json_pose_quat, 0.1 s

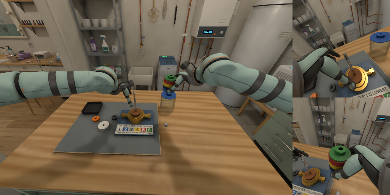R 578 -89 237, 11 63 -77, 99 -17 0, 48, tips 13 8 105, 19 69 105, 3 69 105. L 595 91 159, 7 -38 -92, -99 -17 -1, 61, tips 13 11 103, 13 -89 103, 5 -37 63. Base. Head 1 28. Camera 157 2 488, 81 2 -59, 2 -100 0
{"right": {"position": [0.578, -0.089, 0.237], "rotation": [0.221, -0.720, -0.604, -0.262], "gripper": 0.048, "thumb": [0.013, 0.008, 0.105], "index": [0.019, 0.069, 0.105], "middle": [0.003, 0.069, 0.105]}, "left": {"position": [0.595, 0.091, 0.159], "rotation": [0.124, 0.749, -0.634, 0.151], "gripper": 0.061, "thumb": [0.013, 0.011, 0.103], "index": [0.013, -0.089, 0.103], "middle": [0.005, -0.037, 0.063]}, "base": [0.000, 0.000, 0.000], "head": [0.024, 0.495]}

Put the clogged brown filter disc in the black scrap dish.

{"right": {"position": [0.578, -0.089, 0.238], "gripper": 0.034, "thumb": [0.015, 0.031, 0.101], "index": [0.018, 0.055, 0.103], "middle": [0.004, 0.060, 0.103]}, "left": {"position": [0.595, 0.091, 0.155], "gripper": 0.056, "thumb": [0.013, 0.008, 0.104], "index": [0.013, -0.081, 0.105], "middle": [0.005, -0.037, 0.062]}}
